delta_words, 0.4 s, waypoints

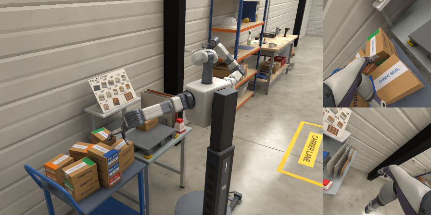R 348 599 2260, 0 100 0, -63 0 78, 96, tips 15 -12 123, 21 106 124, 4 106 125, -13 107 122, -28 104 102. L -309 1004 1617, -4 99 -11, 88 -1 -47, 96, tips 15 28 114, 21 -121 115, 4 -122 116, -12 -123 111, -29 -119 91. Base. Camera 1202, 0 41 91, 100 1 0

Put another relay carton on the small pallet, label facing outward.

R right 0 L down 42 away 1 tipaway 0t500500500m500500500l500500500 B500500500
